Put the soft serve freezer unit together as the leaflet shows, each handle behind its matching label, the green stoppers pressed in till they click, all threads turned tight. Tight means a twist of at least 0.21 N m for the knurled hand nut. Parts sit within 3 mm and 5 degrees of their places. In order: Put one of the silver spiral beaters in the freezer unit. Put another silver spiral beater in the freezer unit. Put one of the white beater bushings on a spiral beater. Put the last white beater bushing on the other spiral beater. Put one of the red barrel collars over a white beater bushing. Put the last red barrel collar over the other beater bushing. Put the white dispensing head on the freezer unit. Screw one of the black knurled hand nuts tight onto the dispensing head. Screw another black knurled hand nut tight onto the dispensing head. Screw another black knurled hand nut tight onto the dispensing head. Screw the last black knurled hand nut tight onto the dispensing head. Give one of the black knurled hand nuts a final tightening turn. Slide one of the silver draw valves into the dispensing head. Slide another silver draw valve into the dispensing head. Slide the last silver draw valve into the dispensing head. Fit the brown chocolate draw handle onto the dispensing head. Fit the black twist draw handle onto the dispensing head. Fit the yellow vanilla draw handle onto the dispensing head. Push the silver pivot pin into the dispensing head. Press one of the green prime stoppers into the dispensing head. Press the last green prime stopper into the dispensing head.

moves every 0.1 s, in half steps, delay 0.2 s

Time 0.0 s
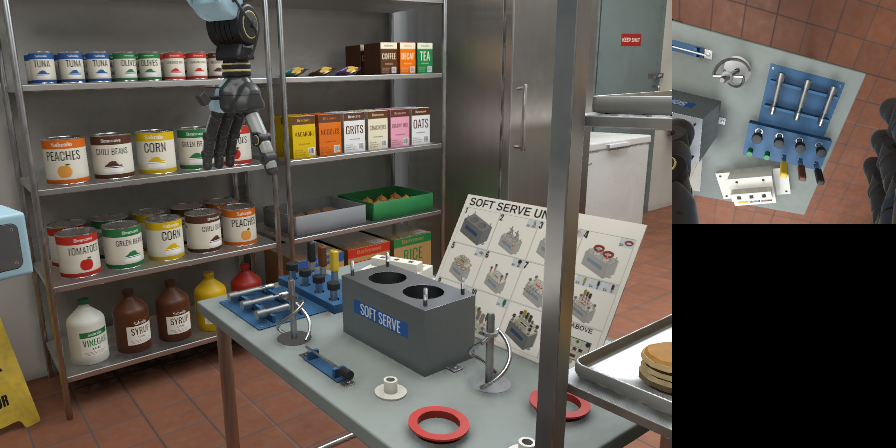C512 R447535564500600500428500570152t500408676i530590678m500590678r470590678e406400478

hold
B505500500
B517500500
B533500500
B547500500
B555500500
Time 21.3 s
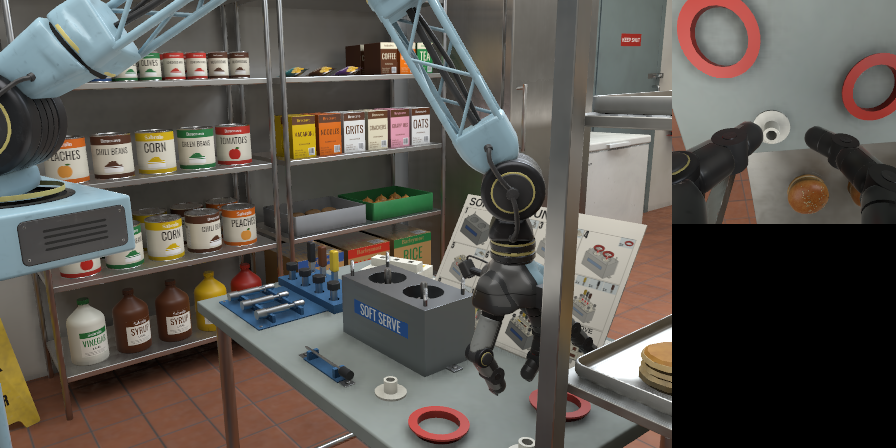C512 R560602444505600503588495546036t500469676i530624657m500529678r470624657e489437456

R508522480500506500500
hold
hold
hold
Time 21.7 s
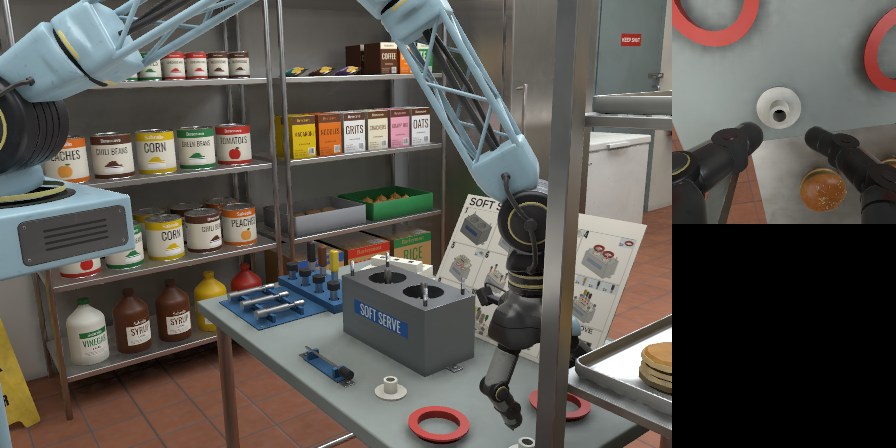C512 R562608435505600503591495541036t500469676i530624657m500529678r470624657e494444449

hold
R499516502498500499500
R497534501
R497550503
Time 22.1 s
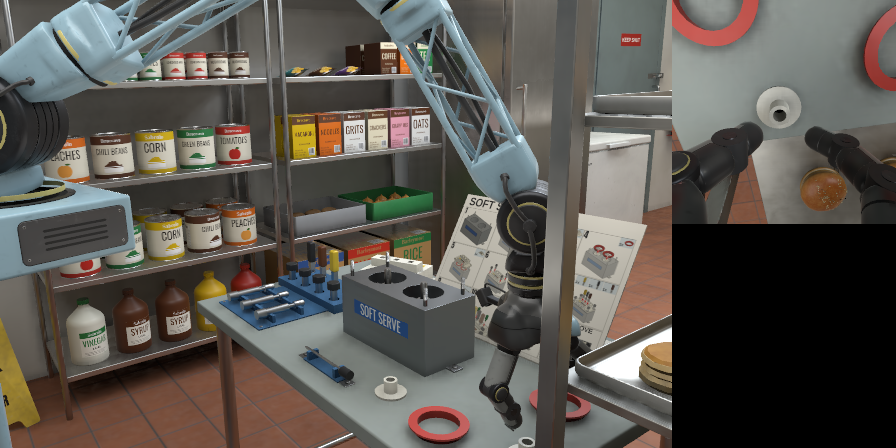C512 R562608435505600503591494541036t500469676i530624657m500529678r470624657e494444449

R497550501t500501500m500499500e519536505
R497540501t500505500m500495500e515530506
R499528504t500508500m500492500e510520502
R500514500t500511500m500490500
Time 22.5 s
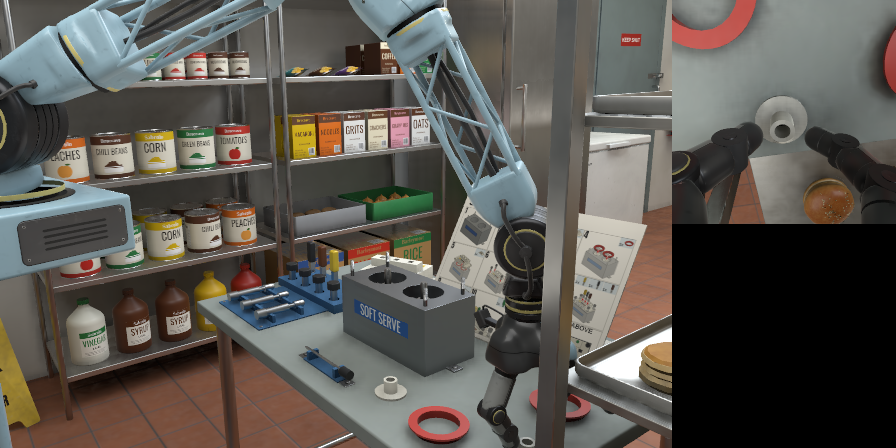C512 R561618436505600502591495541035t500470676i530624657m500528678r470624657e497450450

Rt500502499m500497499
R500500500t500508498i500497502m500488496r500497502
Rt500513495i500493506m500479492r500493506
Rt500516494i500493506m500476490r500493506
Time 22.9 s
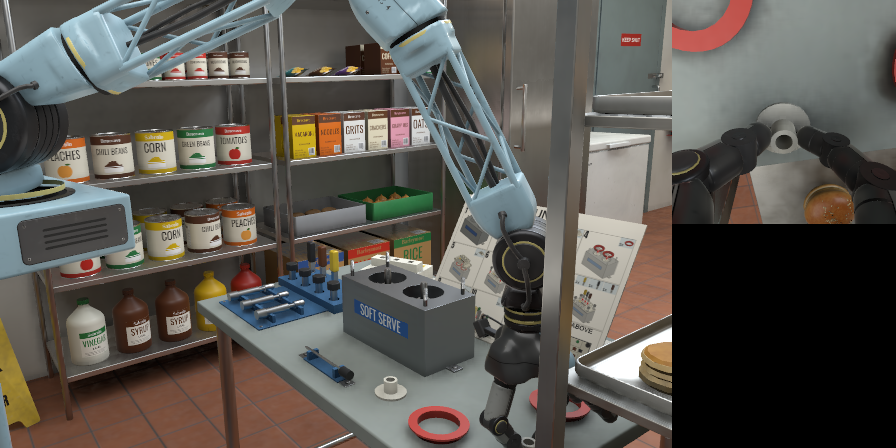C512 R562621436505600502591494541021t500477675i530624658m500521678r470624658e498453450

Rt500516494i500492506r500492506
Rt500517494i500492506m500477490r500492506
Ri500492506m500476490r500492506
R500496500t500517493i500492505m500475489r500492505
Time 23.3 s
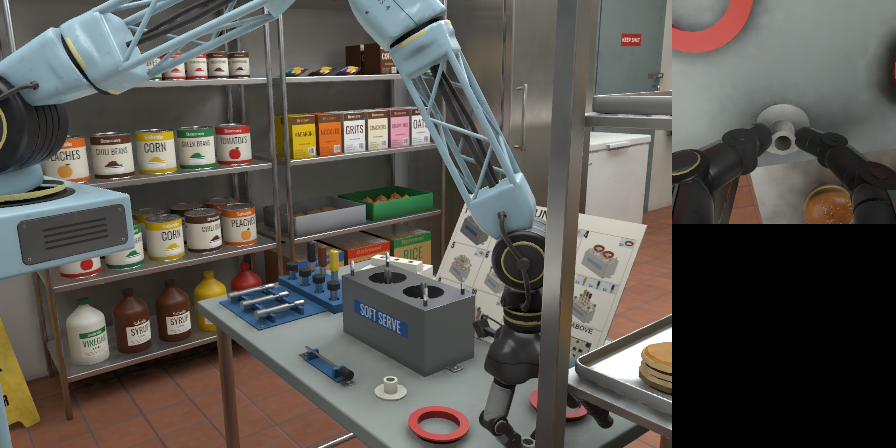C512 R561621436505600502591494541017t500478675i530615665m500519677r470615665e498453450

R499478502i500492505m500474489r500492505
R496454509i500494504r500494504
R490430532i500493504r500493504
R480420561i500496502r500496502
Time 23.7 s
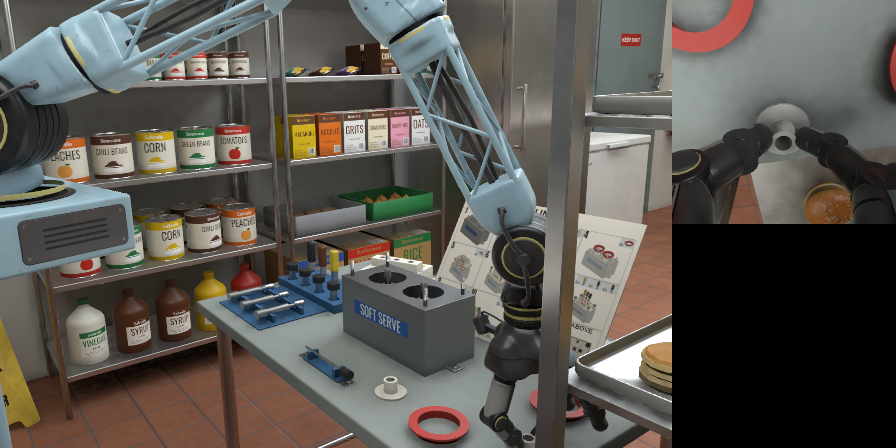C512 R562618436505600502591494541017t500479675i530605671m500519677r470605671e498452450

R475418587
R470424600i500498501r500498501
R467430605499498502500
R469436608
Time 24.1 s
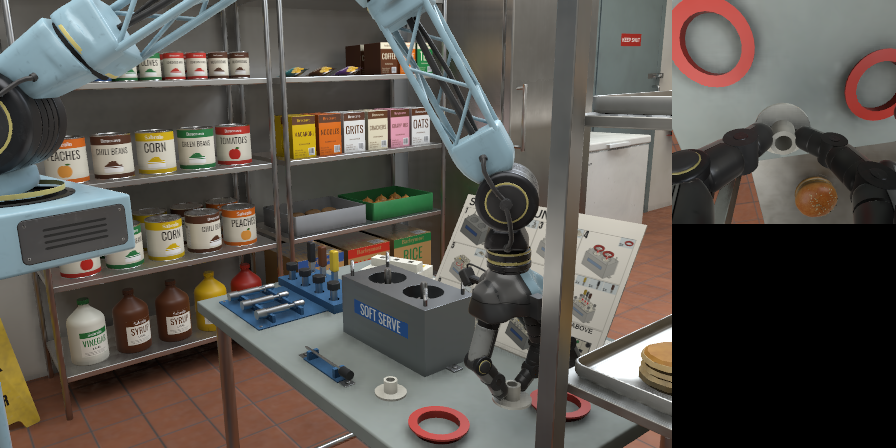C512 R558602449506600502591494541017t500479675i530601674m500519677r470601674e490439458

R468440610
R467442612
R465442611
R467442612
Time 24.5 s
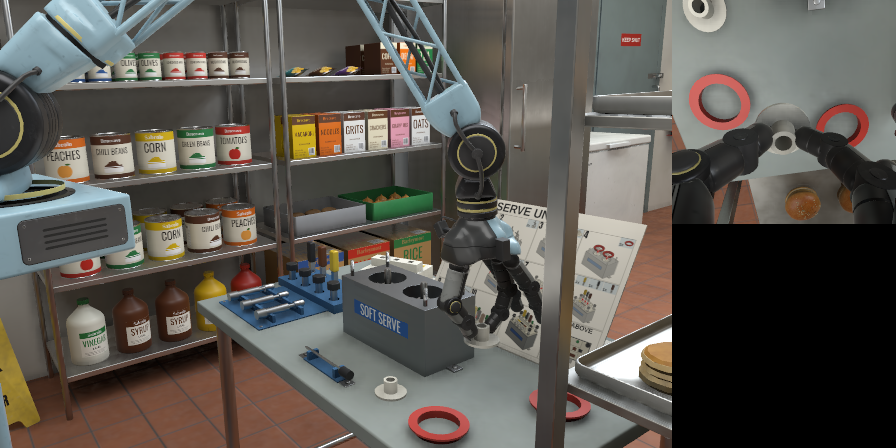C512 R551589471506600502591494542017t500479675i530599675m500519677r470599675e480427473

R465444611
R466446614
R466450614e442476566
R468458610
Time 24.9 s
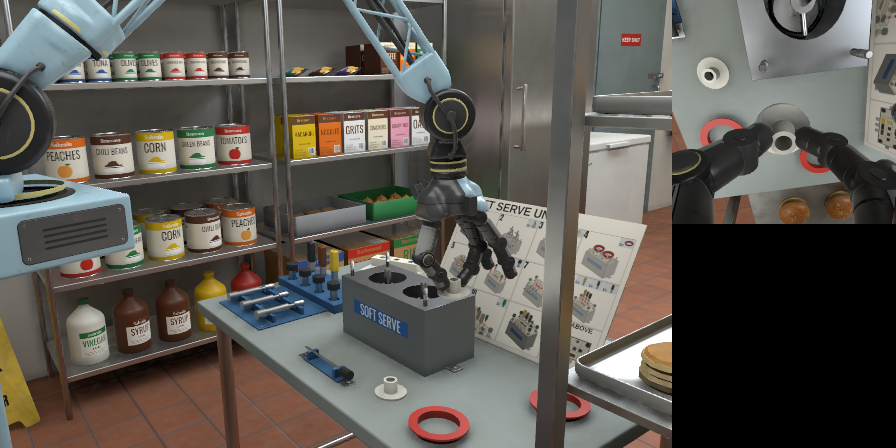C512 R544577494505600502591494542017t500479675i530599675m500519677r470599675e469419486

R470478600
R477494581
R485512550
R492520525
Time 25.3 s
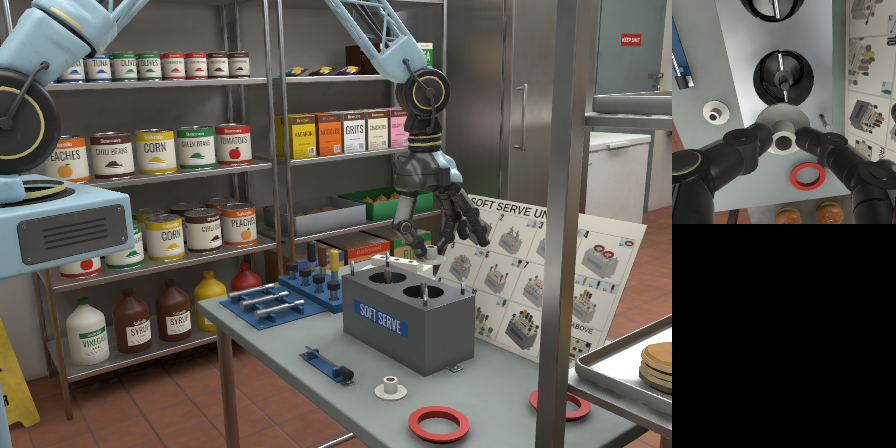C512 R538570516505600502591494542017t500479675i530599675m500519677r470599675e458415498

R498516506
R499506502
hold
hold
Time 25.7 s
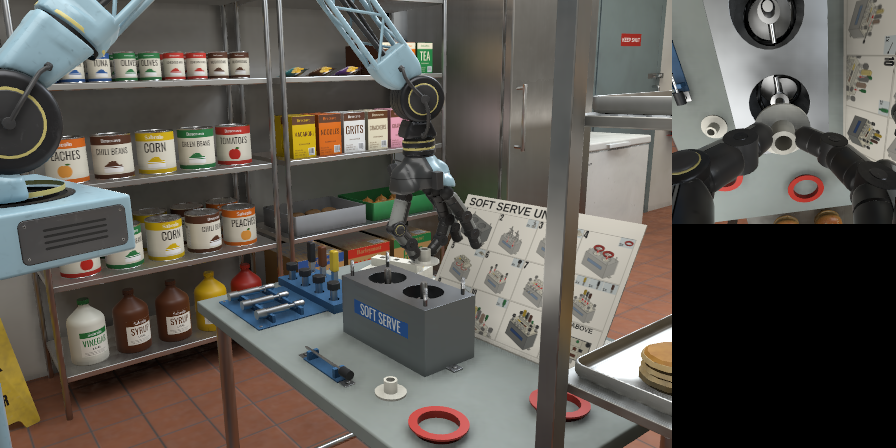C512 R537573521505600502591495542017t500479675i530599675m500519677r470599675e458417503

R500520500
R500538500
R500546500
R500540500
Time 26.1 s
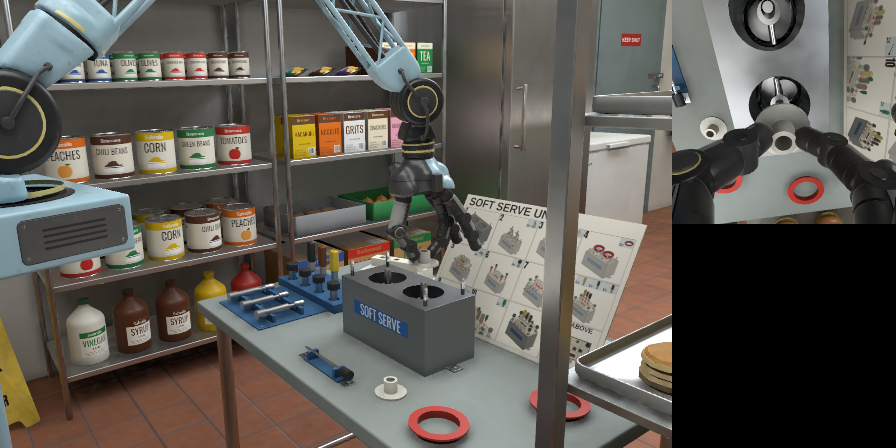C512 R537576521505600502591495542017t500479675i530599675m500519677r470599675e459418503

R498530499
R500524500
R500520500
R500520500
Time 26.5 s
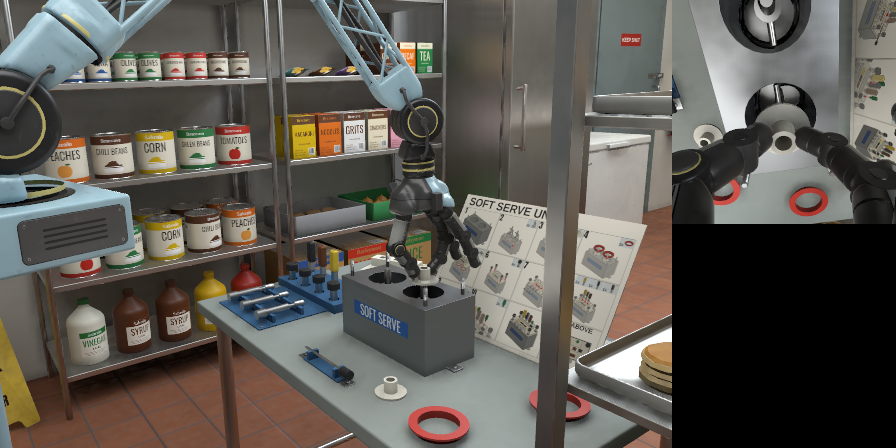C512 R537583521505600502591495542017t500479675i530599675m500519677r470599675e463422504

R500526500
R500532500
R500530500
R500520500
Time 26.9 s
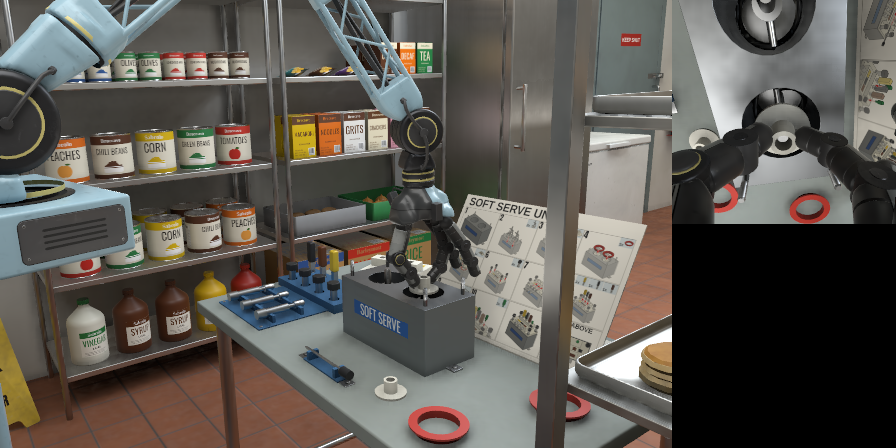C512 R537588521505600502591495542017t500479675i530599675m500519677r470599675e465425505

R500510500
hold
hold
hold
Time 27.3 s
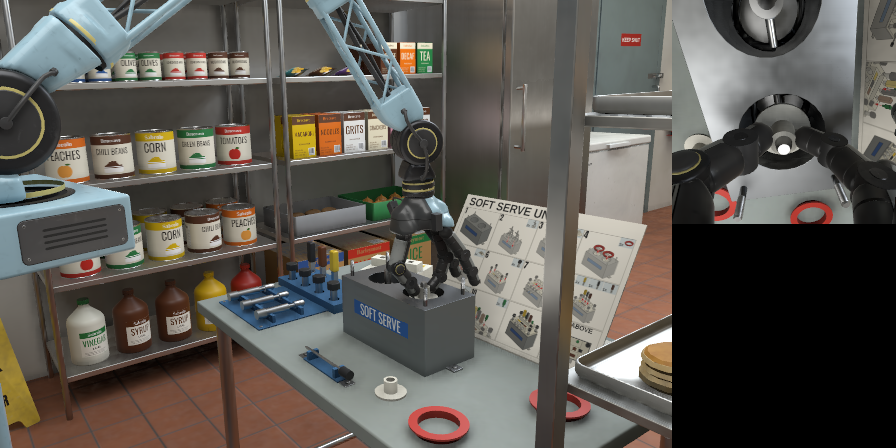C512 R537592521505600502591495542016t500479675i530599675m500519677r470599675e468428506

Rt500513495i500499500m500480492r500499500
Rt500504499m500493498
Rt500499500i500501500m500500501r500501500
Ri500501500m500501500r500501500
Rt500499500
Rm500500499
Rt500498499m500501499
hold
R500496500m500501500
R500478500
R496456494500502500500t500499501i500512492m500502501r500512492
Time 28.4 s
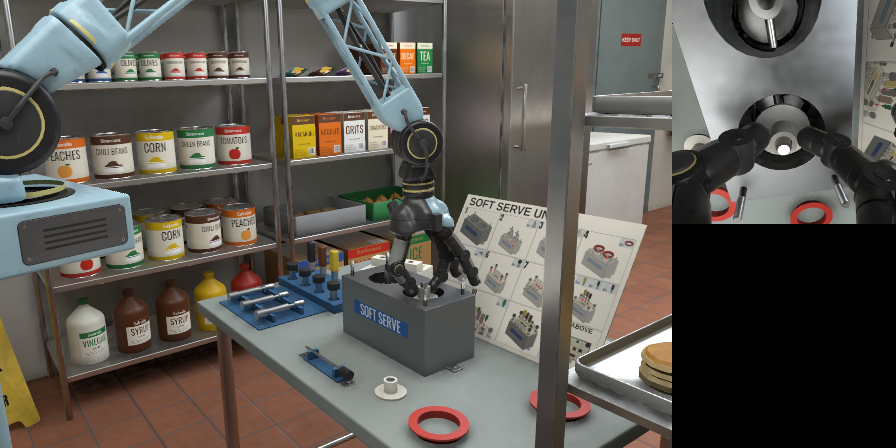C512 R537592521505600502591495542023t500476675i530599675m500522677r470599675e468428506

R482444463500514500500t500499501i500514491r500514491
R464444428500526500500t500496501i500516490m500504501r500516490
R449462399500528500500t500495501i500515489m500505501r500515489
R446482386500526500500i500511491r500511491
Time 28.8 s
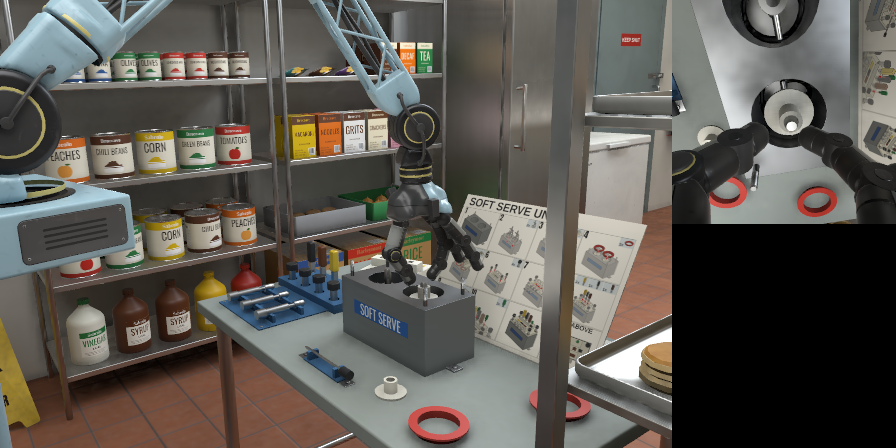C512 R534584516505600502593494536026t500474675i530610668m500523678r470610668e464423504

R444510384499528502500m500503500
R450536392499534502500
R459574418499536502500i500505496r500505496
R471600443499532502500
